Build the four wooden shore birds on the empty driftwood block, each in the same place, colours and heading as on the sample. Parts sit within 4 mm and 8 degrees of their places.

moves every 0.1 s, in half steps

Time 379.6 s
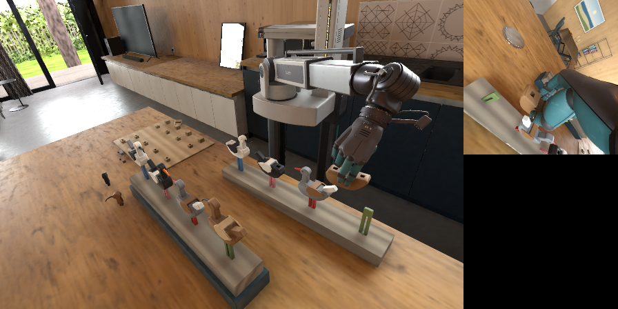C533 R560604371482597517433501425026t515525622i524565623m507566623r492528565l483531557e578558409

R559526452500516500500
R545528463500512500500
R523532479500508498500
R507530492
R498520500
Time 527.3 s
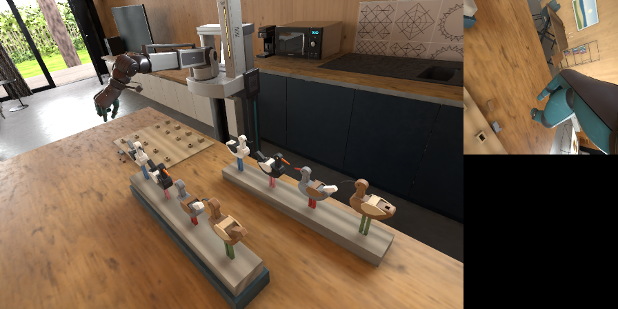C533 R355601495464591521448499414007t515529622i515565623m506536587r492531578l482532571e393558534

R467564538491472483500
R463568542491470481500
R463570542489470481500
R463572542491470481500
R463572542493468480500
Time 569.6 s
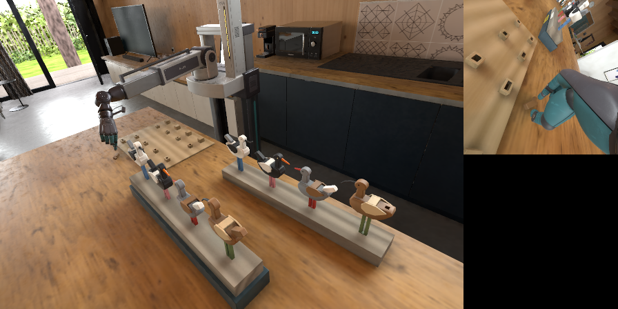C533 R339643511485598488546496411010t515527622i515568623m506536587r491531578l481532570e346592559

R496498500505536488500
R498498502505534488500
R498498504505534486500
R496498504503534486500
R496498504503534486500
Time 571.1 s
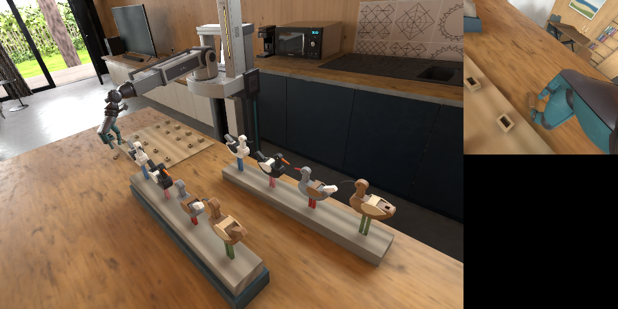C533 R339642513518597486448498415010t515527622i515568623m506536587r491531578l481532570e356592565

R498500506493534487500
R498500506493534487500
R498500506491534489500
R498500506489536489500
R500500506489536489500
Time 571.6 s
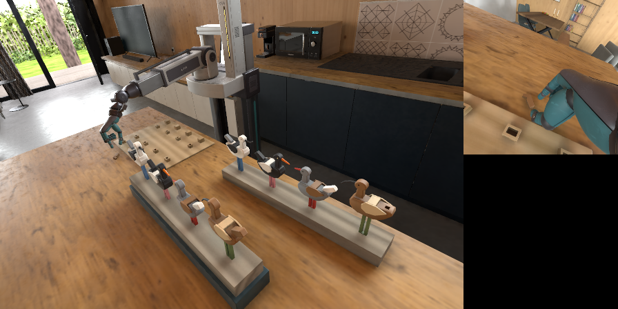C533 R339642514522594473425499434010t515527622i515568623m506536587r491531578l481532570e362594568

R500500506489534491500
R500500506488534493500
R500500504488534493500
R502500504486534493500
R500500506486536493500
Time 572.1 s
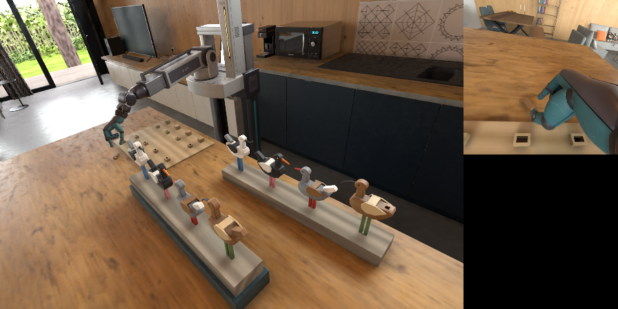C533 R340641515518588456407499462010t515527622i515568623m506536587r491531578l481532570e369596571

R500500506486536495500
R502500504486534495500
R502500504486534497500
R502502506486534497500
R502502504486532499500
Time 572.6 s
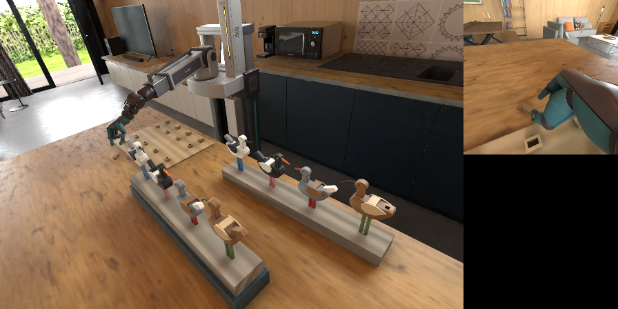C533 R340641516502580440400500497010t515527622i515568623m506536587r491531578l481532570e378599571

R500502504488526499500
R500512502492518499500
R500520502496510500500
R500516500
hold
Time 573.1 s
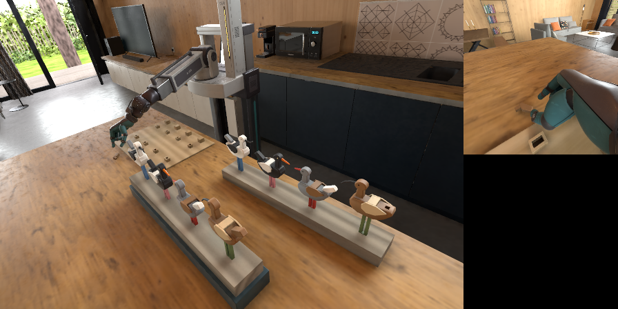C533 R340644516495576436400500509010t515527622i515568623m506536587r491531578l481532570e382603570

hold
hold
R495518486502506500500
R492534473502508502500
R494534474502506502500
R495526480
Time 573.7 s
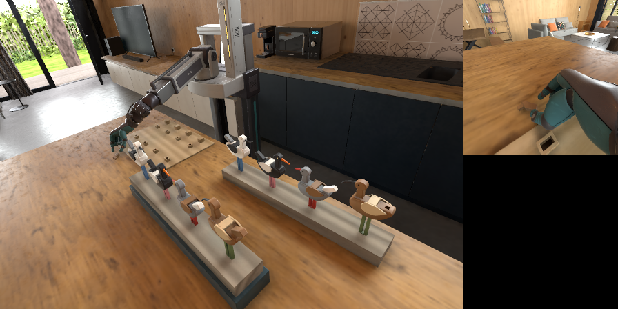C533 R339649512491577437401499513010t515527622i515568623m506536587r491531578l481532570e383608564

R497518484
R499514488
R498510494
R498504498
hold
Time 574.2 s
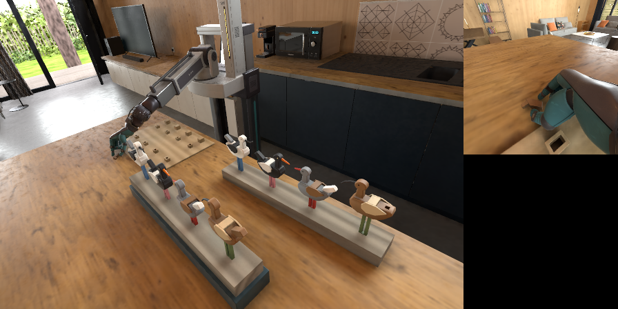C533 R339653509491577437401499513010t515527622i515568623m506536587r491531578l481532570e382611561

hold
Rt500502500i501495499
Rt500504500i501494499
Ri500496499
Rt499504500i499501500
Rt499504500
Ri500503501
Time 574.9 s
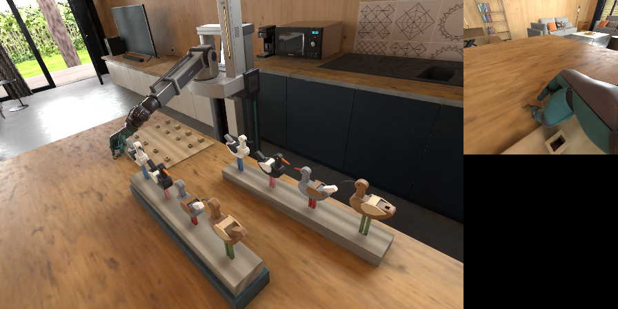C533 R339653509491577437401499513003t516532622i515564622m506536587r491531578l481532570e382611561

Rt499504500i500506501
Rt499504500
Rt499504500
Rt499504500
Rt499504500
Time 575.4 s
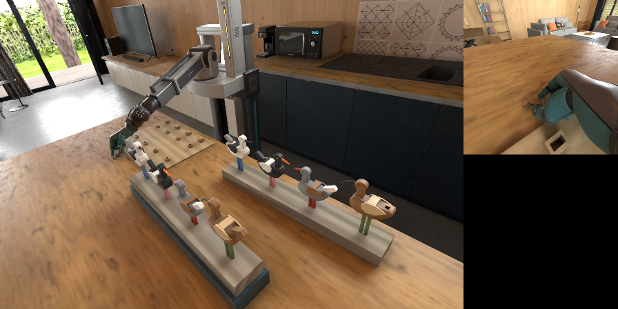C533 R339653509491577437401499513001t516537622i516570623m506536587r491531578l481532570e382611561

hold
Rt498504500
hold
Rt498504500
Rt499501499i500496499
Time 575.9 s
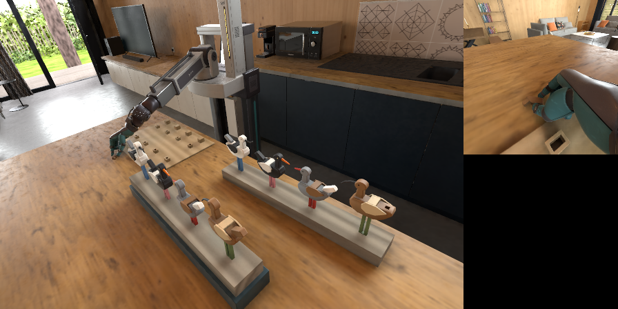C533 R339653509491577437401499513000t516540623i516570623m506537587r491531578l481532570e382611561

Rt499505498i500491499m501499498r500500498l501500499
Rt499506497i500491499m501498496r501499496l502500497
Rt499505498i500495500l502499496
Rm500498496r500499496l501499496
Rm500498496r500499496
Rm500498496r500499496l500500498
hold
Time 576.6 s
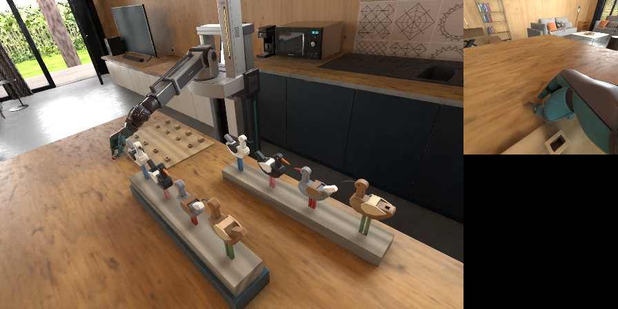C533 R339653509491577437401499513000t517540622i515566623m506534582r492530573l483531564e382611561

R498494500m500499496r500500497
R498484500
R496472506
R491458513502504502500
R484448531508510507500
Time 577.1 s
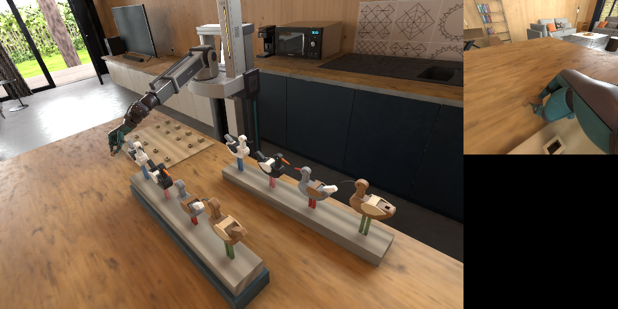C533 R338647510490578438401498514000t516540622i515566623m506534579r492530571l483531563e382606562

R476446553511516511500
R469444568513520513500
R467446572515522513500
R465446574517524513500
R465446576519524513500t500507497i501495499m500500498r500500498l501500500
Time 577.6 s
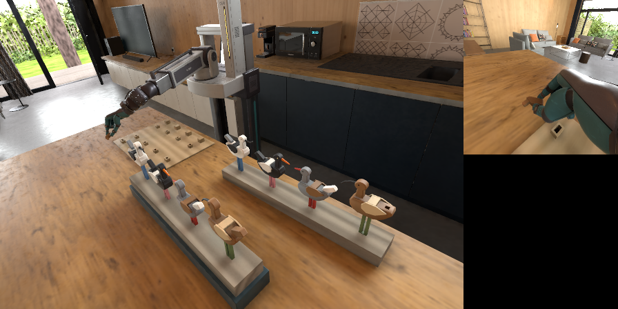C533 R330631529471583452406485531000t516540622i515566623m506534579r492530571l483531563e383594569

R465450572519522513500m500499498r500500497
R467450568517522511500i501494499m500499497l501500499
R470456560515520509500r500500497
R475464550513516509500t500506498
R482478535510512507500
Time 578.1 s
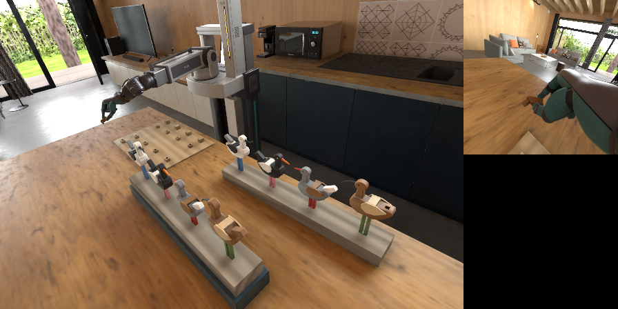C533 R322619547456585471415470543000t516540622i515567623m506533577r492530569l483531562e382585574

R489490515506506502500
Rt500505498i501495499
hold
Rm500500501r499500500l500500502
Ri500496500
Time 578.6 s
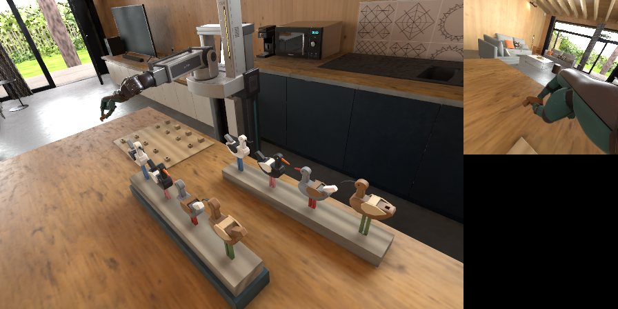C533 R321618549454585475416468545000t516540622i516567623m506533577r492530569l483531562e381585574

hold
R498502500
hold
hold
hold
B500501500
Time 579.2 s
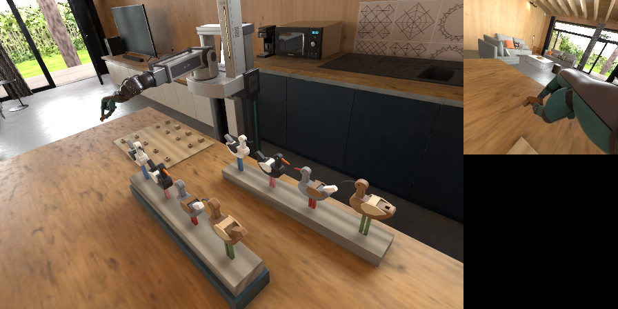C533 R321618549454585475416468545000t516540622i515567623m506533577r491530570l482531562e381585574

B500504500
B501509500
B501513500
B501518500
B501523500
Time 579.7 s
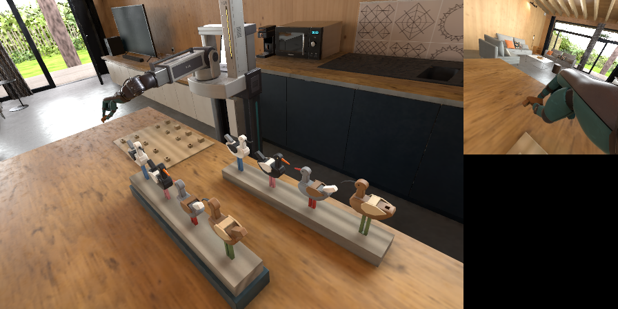C533 R325618545454585475416468545000t516540622i515567623m506533577r491530570l482531562e385585569

B501527500
B501532500
B502536500
B502540500
B502544500
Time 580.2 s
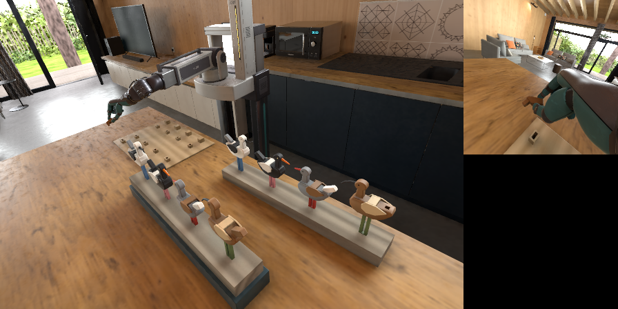C533 R338618532454585475416468545000t516540622i515567623m506533577r491530570l482531562e398585557

Rt500504499i500495499m500500501 B503547501
B503550501
B503554500
B503557500
B503560500
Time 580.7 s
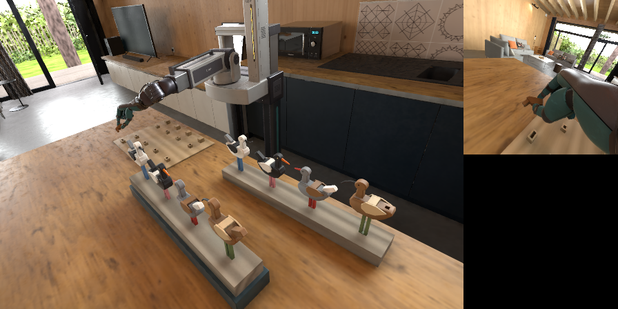C533 R358618511454585475416468545000t516539622i515566623m506534578r491530570l482531562e418585536

B503561500
B503563500
B503565500
B503567500
B503568500
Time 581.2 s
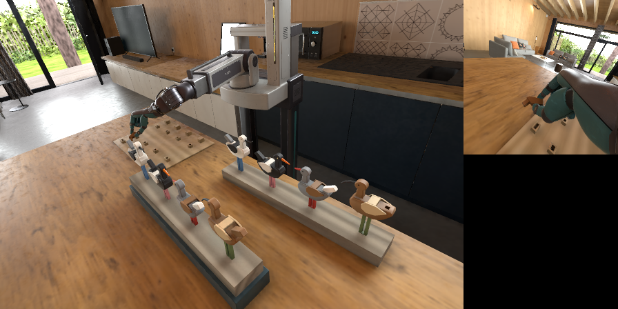C533 R383618486454585475416468545000t516539622i515566623m506534578r491530570l482531562e444585511

B504568501
B504569501
B503569500
B503568500
B504569500
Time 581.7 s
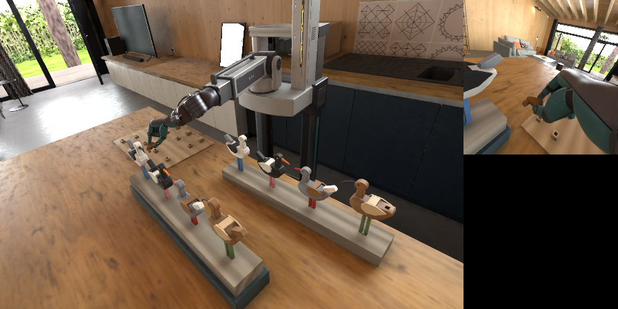C533 R411618459454585475416468544000t516539622i515566623m506534578r491530570l482531562e470585484

B504569500
B503567500
B503565500
B503563500
B503561501
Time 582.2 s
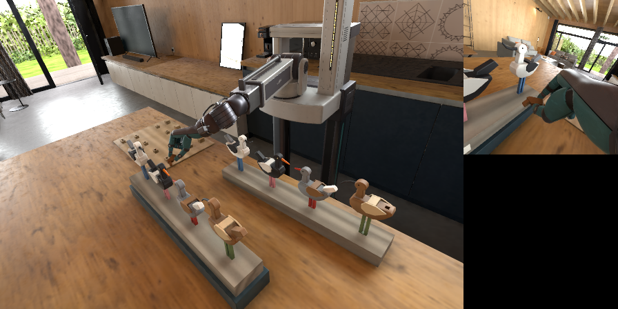C533 R434618436454585475416468544000t516539622i515566623m506534578r491530570l482531562e497585458

B503558501
B503557500
B503554500
B503550500
B502547500
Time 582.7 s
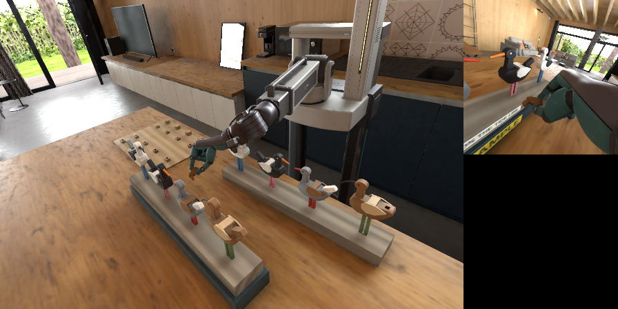C533 R458618412454585475416468544000t516539622i515566623m506534578r491530570l482531562e518585437

B502543500
B502539500
B502535500
B502532500
B501527500
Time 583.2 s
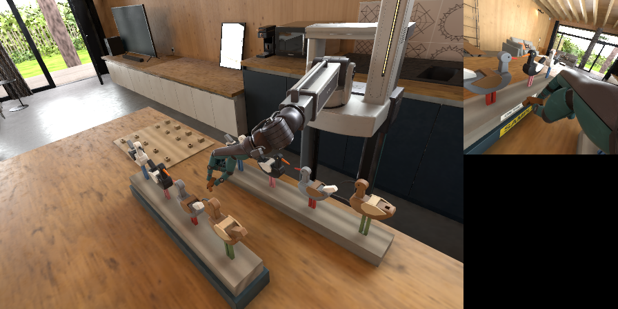C533 R473618397454585475416468544000t516539622i515566623m506534578r491530570l482531562e533585422

B501523500
B501518500
B501513500
B500508500
hold
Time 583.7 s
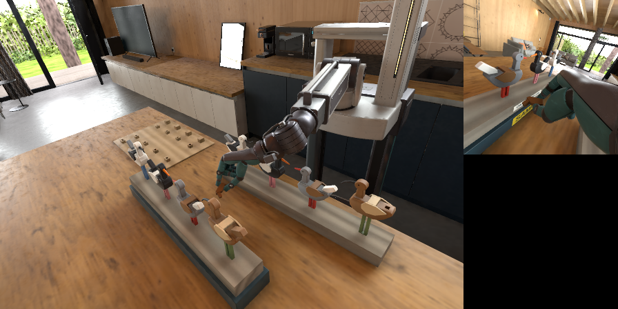C533 R480618391454585475416468544000t516539622i515566623m506534578r491530570l482531562e540585416

B500503500
B501506500
B501510500
B500514500
B501519500
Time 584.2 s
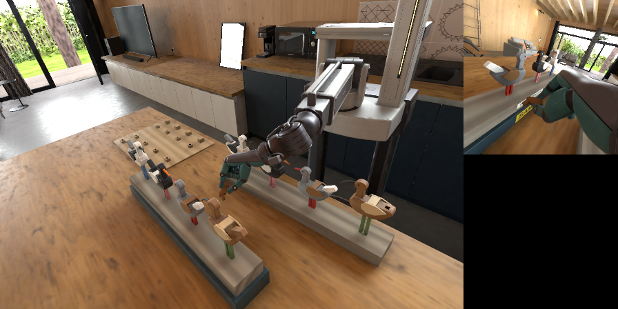C533 R483618388454585474416468544000t516539622i515566623m506534578r491530570l482531562e543585413

B501524500
B501528500
B502532500
B502536501
B502541500
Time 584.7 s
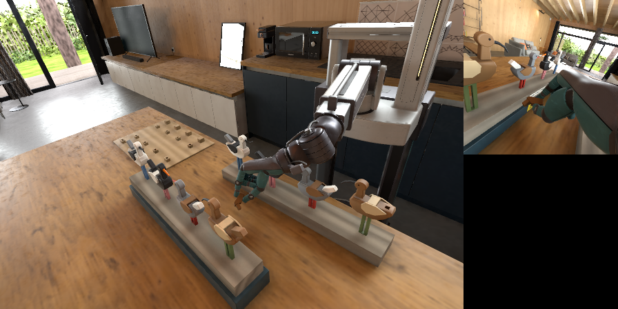C533 R494618376454585474416468544000t516539622i515566623m506534578r491530570l482531562e555585401

B502544500
B502548500
B503551500
B503554500
B503558500
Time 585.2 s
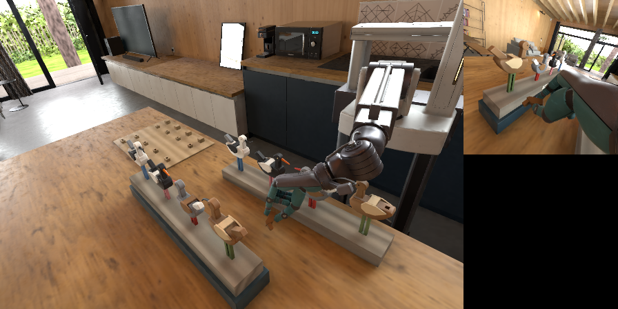C533 R514618357454585474416468544000t516539622i515566623m506534578r491530570l482531562e574585382

B503560500
B503562500
B503564500
B503565500
B503566500
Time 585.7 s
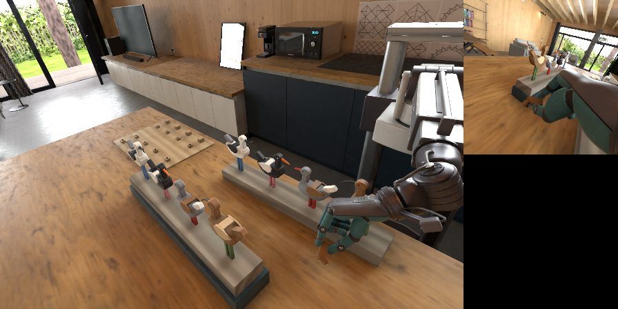C533 R538618333454585474416468544000t516539622i515566623m506534578r491530570l482531562e598585358

B503568500
B504569500
B504569500
B503568500
B503569500
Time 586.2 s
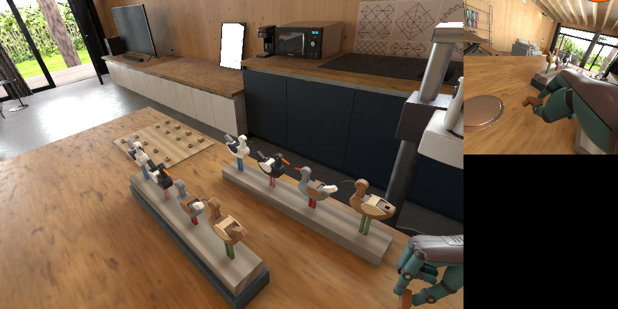C533 R565618306454585474416468544000t516539622i515566623m506534578r491530570l482531562e625585331

B504568500
B504567500
B503566500
B503564500
B503563500
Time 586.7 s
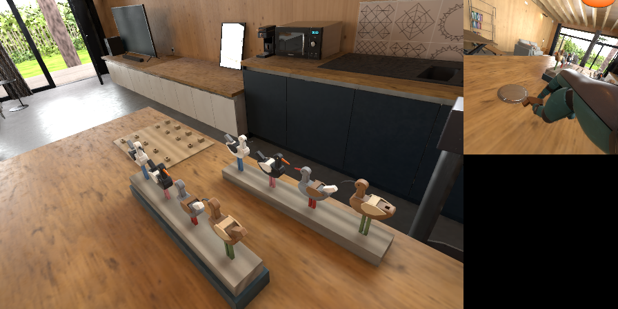C533 R592618280454585474416468544000t516539622i515566623m506534578r491530570l482531562e652585305

B503561501
B503558501
B503555500
B502552500
B502551500
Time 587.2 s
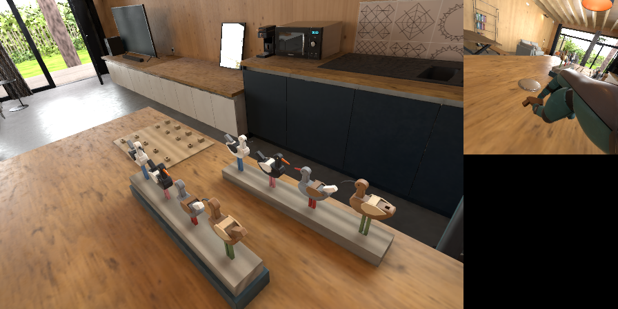C533 R614618258454585474416468544000t516539622i515566623m506534578r491530570l482531562e674585283

B503546500
B503543500
B502539500
Rt501506498i500496500 B501535500
B501531500
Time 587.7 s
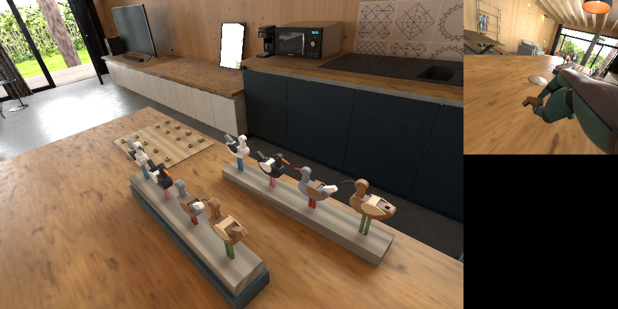C533 R631618241454585474416468544000t516540622i515566623m506534578r491530570l482531562e691585267

B501526500
B501522500
B501518500
B501513500
B501509500
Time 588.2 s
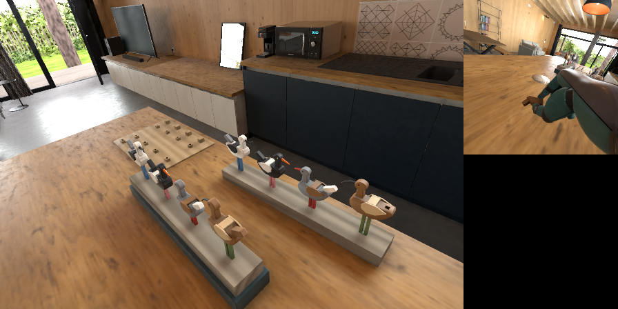C533 R639618233454585474416468544000t517540622i515566623m506534578r491530570l482531562e699585259

hold
hold
hold
hold
hold
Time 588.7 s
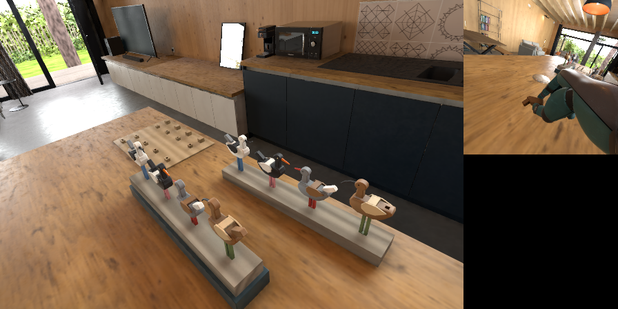C533 R640618233454585474416468544000t517540622i515566623m506534578r491530570l482531562e700585258

R489498521506506502500
R477494543512514505500
R468492560516520507500
R461490574519524509500
R457490579523526510500
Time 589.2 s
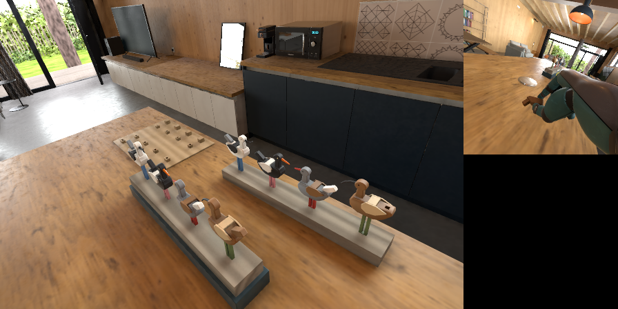C533 R633616246448585491424459551000t517540622i515566623m506534578r491530570l482531562e696585261

R457490581526526508500
R454490583526528506500r500500499
R454490583526528506500t500506498i501495499m500500499
R455492581526528504500r500500498l501500500
R455492581526528504500i501494499m500500498r500500497
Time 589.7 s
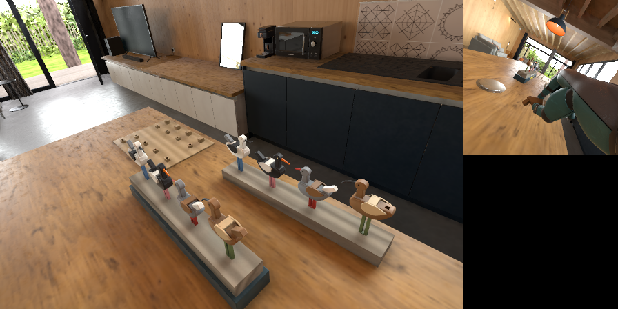C533 R622613270445580524440443556000t517540622i515566623m506534577r492530570l482531562e683588265

R454490583526528502500l501500499
R454490583526528500500
R452490583526528500500
R452492583526528498500
R452492583526528496500
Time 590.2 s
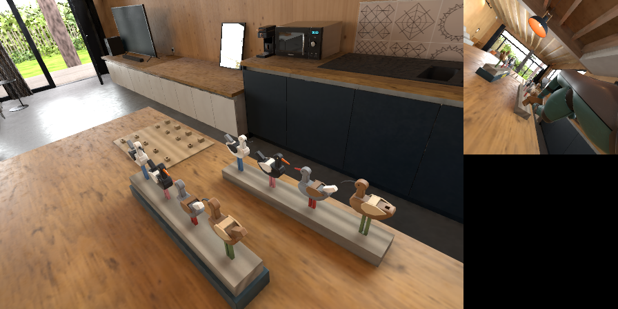C533 R610610294456571555455429555000t517540622i515566623m506534576r492529569l483531561e666592271

R452492583526526496500
R452492583526526494500
R452490585526528494500
R452490583525526492500
R450492583523526489500
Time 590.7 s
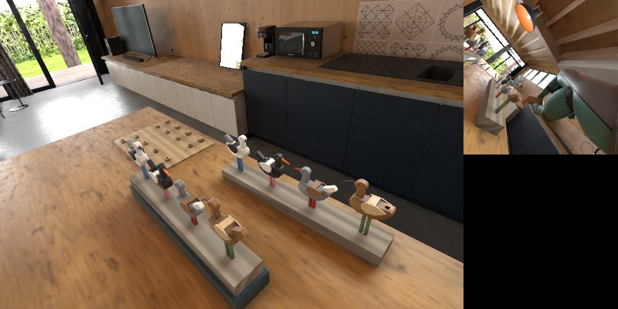C533 R598607318477557579463420547000t517540622i515566623m506534576r492529569l483531561e644597281

R452492585523526489500
R452492583523526489500
R452492583523526487500
R455494579521524487500
R461498570517522489500
